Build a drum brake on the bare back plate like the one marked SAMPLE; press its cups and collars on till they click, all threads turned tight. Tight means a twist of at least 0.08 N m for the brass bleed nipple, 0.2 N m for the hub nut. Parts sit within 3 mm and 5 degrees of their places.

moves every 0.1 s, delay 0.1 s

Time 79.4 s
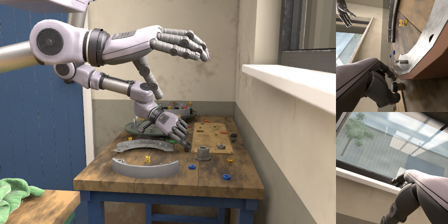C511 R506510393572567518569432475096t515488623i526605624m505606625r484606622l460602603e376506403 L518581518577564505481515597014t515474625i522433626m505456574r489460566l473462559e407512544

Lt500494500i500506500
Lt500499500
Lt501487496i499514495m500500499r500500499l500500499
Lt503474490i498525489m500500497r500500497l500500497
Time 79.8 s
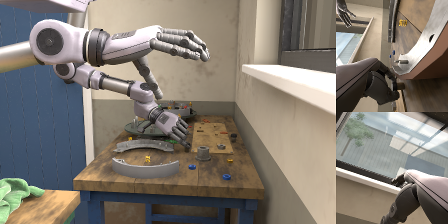C511 R506510393572567518569432475096t515488623i526605624m505606625r484606622l460602603e376506403 L518581518577564505481515597010t515471625i522437626m505456574r489460566l473462559e407512544

Lt504466485i497531484
L499493502498499502500m500500497r500500497l500500498
L497483505495498506500t507467486i497532484m500500497r500500497l500500498
L505478515490495511500t510468486m500500497r500500497l500500498
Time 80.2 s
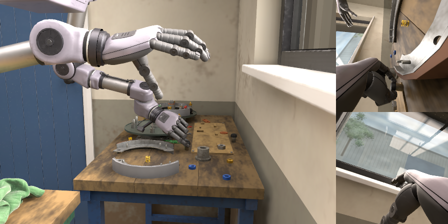C511 R506510393572567518569432475096t515488623i526605624m505606625r484606622l460602603e376506403 L517579518575566504480517596006t510468623i522437625m505456570r489460562l473462556e407512545

L519479528484491517500m500500497r500500497l500500498
L534480542481489521500
L540482551481487522500t511468486m500500497r500499497l500499498
L539484557481486523500
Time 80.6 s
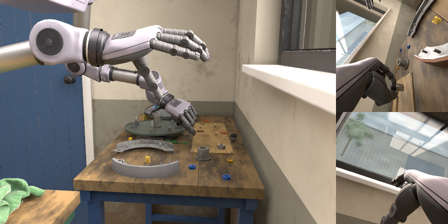C511 R506510393572567518569432475096t515488623i526605624m505606625r484606622l460602603e376506403 L526571531557582496463530588007t511468624i522437626m505456567r489460559l473462554e413509558

L535486560482485523500m500500497l500499498
L527487562483484523500i497533483m500499498r500499499
L516490561484484523500
L503493560485483524500m500499499r500499499l500499499
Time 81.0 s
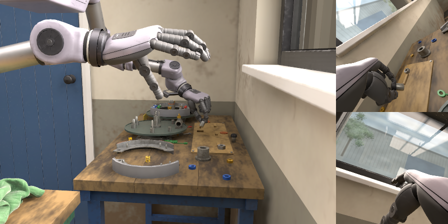C511 R506510393572567518569432475096t515488623i526605624m505606625r484606622l460602603e376506403 L538565558526595480431532565008t512469624i522437626m505455563r488458556l473461552e436496581

L492495556486482524500
L481498552486481524500
L475501546487482523500
L471505539488481523500
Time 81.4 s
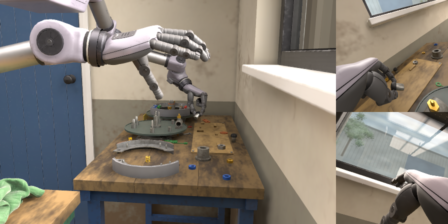C511 R506510393572567518569432475096t515488623i526605624m505606625r484606622l460602603e376506403 L531564579501593464409515539008t512469624i522437626m505455563r488458556l472460551e440486590

L471507532488481523500t511467485r500499500l500499500
L472510524489480524500
L476513516489480523500
L481517503491481521500
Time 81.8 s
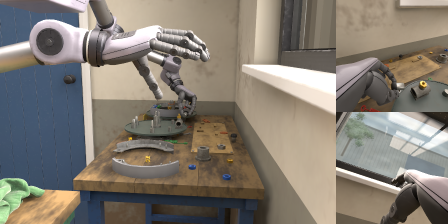C511 R506510393572567518569432475096t515488623i526605624m505606625r484606622l460602603e376506403 L519567589484583447401488511008t516469624i522437626m505455563r488457556l472459551e440483592

L486520491493483517500
L492515488496489512500
L497507493498495505500
Lt506467485
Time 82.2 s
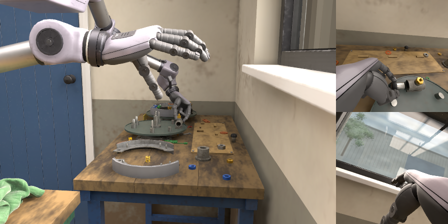C511 R506510392572567518569432475096t515488623i526605624m505606625r484606622l460602603e376506403 L515573586479575438404471496009t516469624i522437626m505455563r488457556l472459551e438486590

hold
hold
L500500498
L499499496501501500500
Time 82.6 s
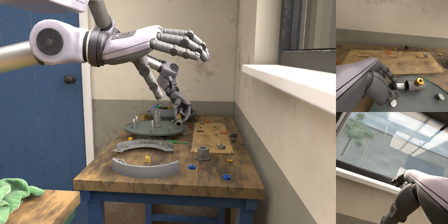C511 R506510393572567518569432475096t515488623i526605624m505606625r484606622l460602603e376506403 L515573586480575438404471496009t515469624i522437626m505455563r488457556l472459551e438486589

L499499494502501500500
L499500494
L499500494501500500500
L500500494
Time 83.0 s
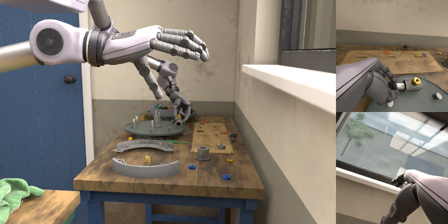C511 R506510393572567518569432475096t515488623i526605624m505606625r484606622l460602603e376506403 L514573583479577439404471496009t515469624i522437626m505455563r488457556l472459551e436486590

L500500494
L499500494
L499500495
L499500493
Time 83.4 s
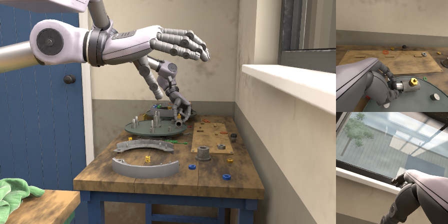C511 R506510393572567518569432475096t515488623i526605624m505606625r484606622l460602603e376506403 L514573582479577440404471495008t515469624i522437626m505455563r488457556l472459551e435486590

L499500491
L499500491
L500501499
hold
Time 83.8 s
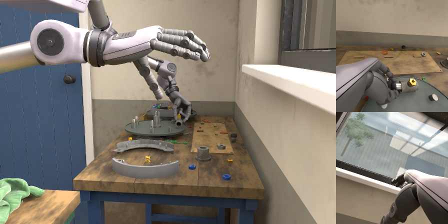C511 R506510393572567518569432475096t515488623i526605624m505606625r484606622l460602603e376506403 L514572580480577440404471495008t514469624i522437626m505455563r488457556l472459551e434486590

hold
L499500499
hold
hold
Lt506476492i498524490
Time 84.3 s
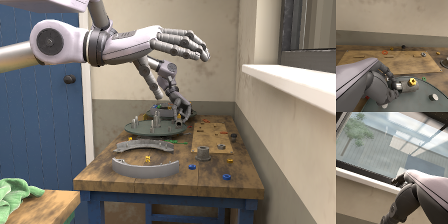C511 R506510393572567518569432475096t515488623i526605624m505606625r484606622l460602603e376506403 L514573581479577440404471496008t514469624i522437626m505455563r488457556l472459551e435486590

Lt502493498i500507498
Lt500501500i500499500
hold
Lt500501500
Li500500499
Lt500503500i500498500
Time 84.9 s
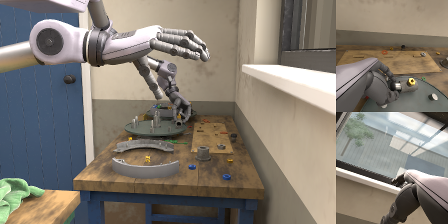C511 R506510393572567518569432475096t515488623i526605624m505606625r484606622l460602603e376506403 L514573580479577439404471496012t514471624i522434626m505455563r488457556l472459551e434486590

Lt501508500i501494500m500501504r500501503l500501503
Lt501510500i501491500m500501506r500501505l500501504
Lt501510500i501490500m500500506r500501505l500501504
Lt501510500i501490500m500500506r500501505l500501504
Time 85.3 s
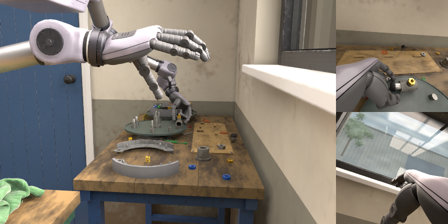C511 R506510393572567518569432475096t515488623i526605624m505606625r484606622l460602603e376506403 L514573580479577439404471496026t515481624i523425626m505456568r488458560l472460555e434486590

Lt500510500i501490500m500501505r500501504l500501504
Lt500511500i501490500m500501504r500502504l500501503
Lt500511500i501490500l500501502
Lt500511500i501490500
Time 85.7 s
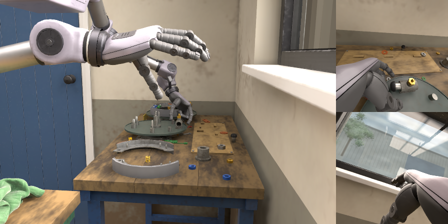C511 R506510393572567518569432475096t515488623i526605624m505606625r484606622l460602603e376506403 L514573580479577439404471496045t515494624i524412626m505457574r489460566l473462559e434486590

hold
Li500497500
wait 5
L500498502
L501489507502497500500
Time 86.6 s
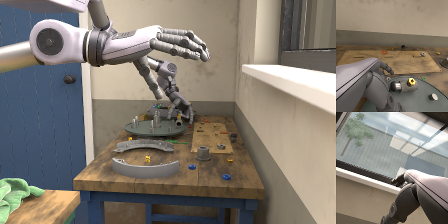C511 R506510393572567518569432475096t515488623i526605624m505606625r484606622l460602603e376506403 L514573580479577439404471496056t515502624i525405626m505457574r489460566l473462559e434486590

L501480512504493501500
L499479510507487503500
L498482504510481505500
L497485496511479505500
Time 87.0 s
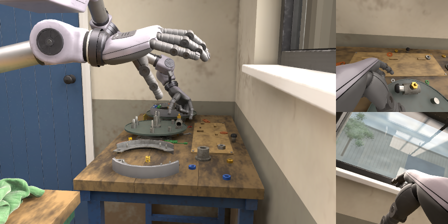C511 R506510393572567519569432475096t515488623i526605624m505606625r484606622l460602603e376506403 L514566585485581443407469481056t515502624i525405626m505457574r489460566l473462559e430474597

L498486493510478504500
L499487491510478504500
L499489490512476504500
L498491489513474504500
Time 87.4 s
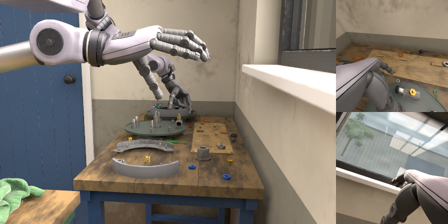C511 R506510393572567518569432475096t515488623i526605624m505606625r484606622l460602603e376506403 L514560582495588453420468449056t515502624i525405626m505457574r489460566l473462559e423471598

L498492488514472505500
L499494488514473505500
L499497487513473505500
L498501486513472506500
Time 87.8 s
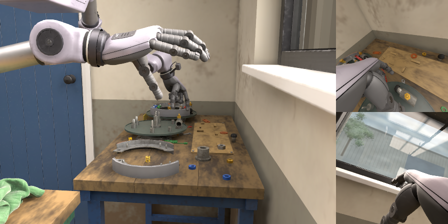C511 R506510393572567518569432475096t515488623i526605624m505606625r484606622l460602603e376506403 L513557578504596472448478418056t515502624i525405626m505457574r489460566l473462559e418493582

L498504486513473506500
L499507487514473507500
L499510490513474507500
L500512491511477506500
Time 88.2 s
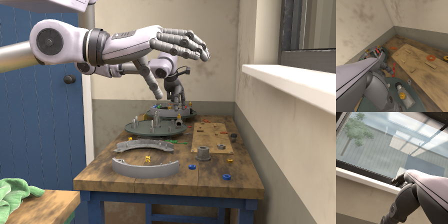C511 R506510393572567518569432475096t515488623i526605624m505606625r484606622l460602603e376506403 L513559574504600492485492401056t515502624i525405626m505457574r489460566l473462559e426514553

L500508495507487504500
hold
hold
L500501500
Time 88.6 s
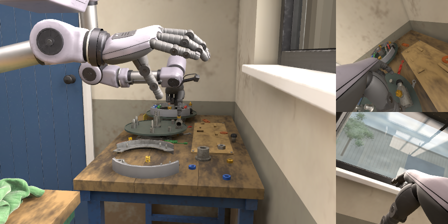C511 R506510393572567518569432475096t515488623i526605624m505606625r484606622l460602603e376506403 L512561573500600500501500400056t515502624i525405626m505457574r489460566l473462559e430517545

hold
hold
L500509500
L501522499499500500500
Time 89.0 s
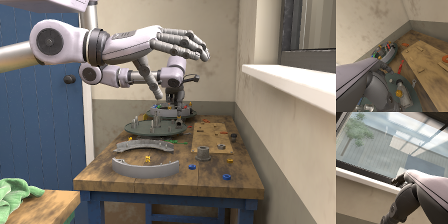C511 R506510393572567518569432475096t515488623i526605624m505606625r484606622l460602603e376506403 L513562573500600500501500400056t515502624i525405626m505457574r489460566l473462559e431517545

L500527499
L500523499
L500515500
hold
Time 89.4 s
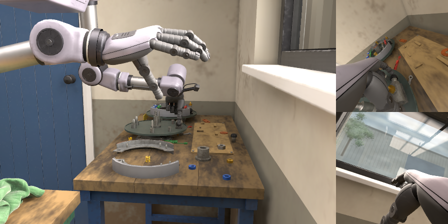C511 R506510393572567518569432475096t515488623i526605624m505606625r484606622l460602603e376506403 L513571572500600499501499400056t515502624i525405626m505457574r489460566l473462559e431517542

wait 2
L500500500t500499500
Lt501496500i500503500
Lt500495500i499504500
Lt500495500i500504500
Lt500495500i500504500
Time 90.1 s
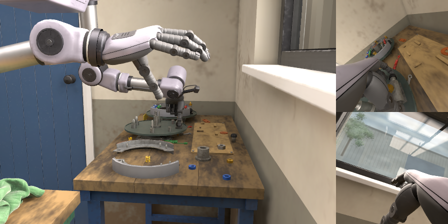C511 R506510393572567518569432475096t515488623i526605624m505606625r484606622l460602603e376506403 L513572573500600499501499400051t515498624i525408626m505457574r489460566l473462559e431517542

Lt500495500i500504500
Lt500495500i500499500
Li500505500
L500500500t501484500i499518500m500500498r500499498l500500498
Lt502471496i498532496m500500497r500500497
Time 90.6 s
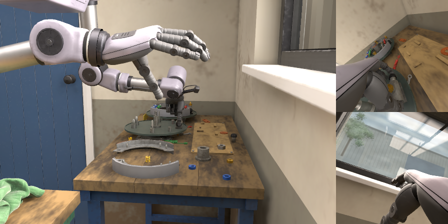C511 R506510393572567518569432475096t515488623i526605624m505606625r484606622l460602603e376506403 L513572573500600499501499400043t515492624i524411626m505457573r489460565l473462559e431517542

Lt503464493i497538493m500500497r500500497l500500497
Li497536493m500500497r500500497
Lt504465492i497537491m500500497r500500497l500500498
Lm500500497r500500497l500500498
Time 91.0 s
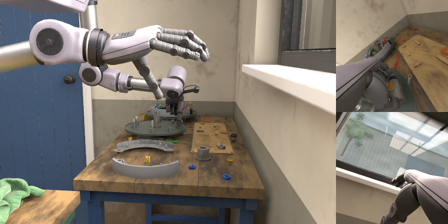C511 R506510393572567518569432475096t515488623i526605624m505606625r484606622l460602603e376506403 L513572572500600499501499400030t514484624i523421626m505456570r489460561l473462556e431517542

Lt504468492i498530491m500500497r500499497l500500498
Lt504468492m500500497r500499497l500499498
Li497531491m500500497l500499498
Lm500500497r500499498l500499498
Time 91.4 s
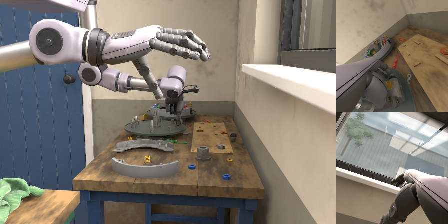C511 R506510392572567518569432475096t515488623i526605624m505606625r484606622l460602603e376506403 L513572572500600499501499400030t513483624i523421626m505456566r488459557l473461553e431517542

Lt505469492m500500497l500499498
Lm500499498r500499499
Lr500499499l500499499
hold
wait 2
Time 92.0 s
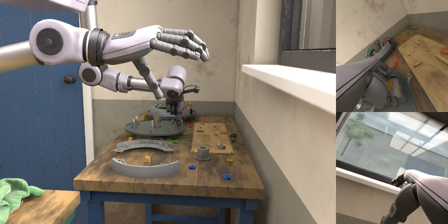C511 R506510392572567518569432475096t515488623i526605624m505606625r484606622l460602603e376506403 L513572572500600499501499400030t513483623i523421626m505455563r488457555l472460551e431517542

hold
hold
hold
hold
hold
hold
hold
hold
hold
hold
hold
hold
hold
Lt506469493
hold
Lt506469492
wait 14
L501500501
L501500500
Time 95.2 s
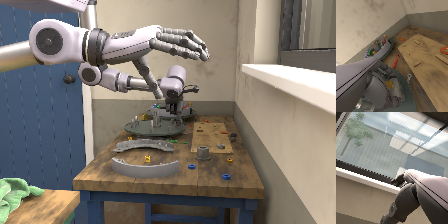C511 R506510393572567518569432475096t515488623i526605624m505606625r484606622l460602603e376506403 L512572572500600499501499400030t514483623i523420626m505455563r488457555l472460551e431517542

L500500499t505470493
L500500499i497533491
L500500498
hold
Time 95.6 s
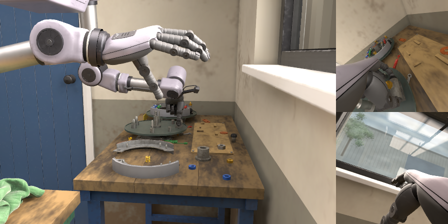C511 R506510393572567518569432475096t515488623i526605624m505606625r484606622l460602603e376506403 L512572572500600500501500400030t514482623i523420626m505455563r488457555l472460551e431518541

Li497533490
hold
hold
hold
hold
Li497534490
Lt505472493
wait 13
Lt503480496i498525495
Lt501494499i499507499
Lt500501500i500499500
hold
Lt500501500
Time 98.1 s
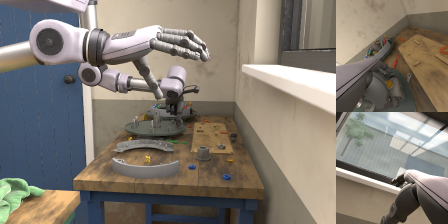C511 R506510393572567518569432475096t515488623i526605624m505606625r484606622l460602603e376506403 L512572571500600499501499400033t514483623i524416626m505455563r488457555l472460551e431518541

Lt500501500i500501500
Lt500503500i500498500
Lt501510501i501494500m500501504r500501503l500501503
Lt501515501i501490500m500501506r500503506l501502505
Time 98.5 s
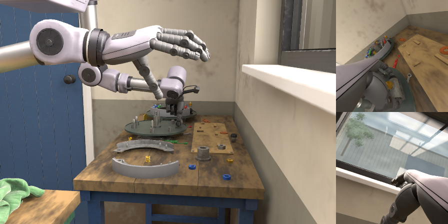C511 R506510393572567518569432475096t515488623i526605624m505606625r484606622l460602603e376506403 L513572571500600499501499400039t514488624i524414626m505455564r488458556l472460552e431518541

Li500494500m500500506r500503507l501502506
Lt500504500i500499500m500500506r500501506l500501505
Li500502500m500501505r500500504
Lm500500503r500500503l500500502
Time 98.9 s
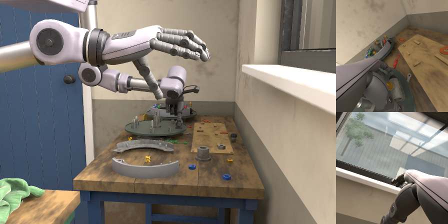C511 R506510393572567518569432475096t515488623i526605624m505606625r484606622l460602603e376506403 L513572571500600499501499400052t515499624i525408626m505456571r489460564l473462558e431518541

Lm500500503
Lm500500503
hold
Lm500500502
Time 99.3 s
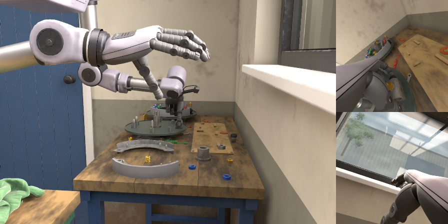C511 R506510393572567518569432475096t515488623i526605624m505606625r484606622l460602603e376506403 L512572571500600499501499400050t515498624i524409626m505456575r489460566l473462559e431518541

hold
L500496500
L500481500m500500499
L500471500
L500477500
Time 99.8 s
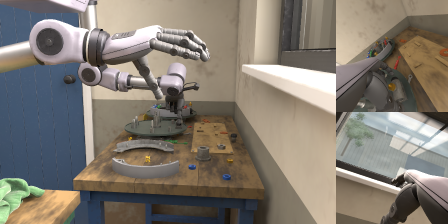C511 R506510393572567518569432475096t515488623i526605624m505606625r484606622l460602603e376506403 L513566571500600499501499400050t515498624i524409626m505456575r489460566l473462559e430517542

hold
hold
hold
L504500498505512501500t500498500
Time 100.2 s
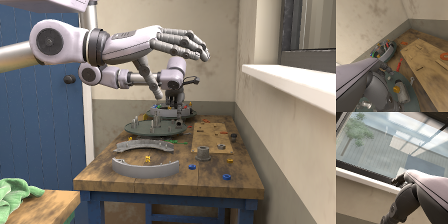C511 R506510393572567518569432475096t515488623i526605624m505606625r484606622l460602603e376506403 L512564571500600499501499400050t515498624i524409626m505456575r489460566l473462559e430517543

L508500495510524501500t501495500i500504500
L510500491512530501500t500492500i499508500
L513500490512531501500t500490500i499510500
L518499489512531501500t500489500i499510500
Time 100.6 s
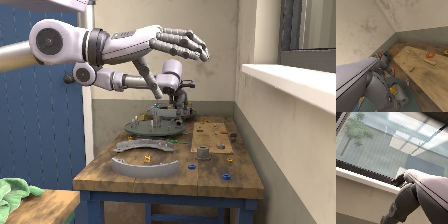C511 R506510393572567518569432475096t515488623i526605624m505606625r484606622l460602603e376506403 L517563569500599515463514408038t515490624i524417626m505456575r489460566l473462559e425518538

L521500488512530501500t500490500i499510500
L523500486512530501500t500497500i499505499m500500499
L525500485512531501500t501481496i498521495m500500497r500499498l500500498
L526500485512531500500t500502500i500502500m500501500r500499500l500500501
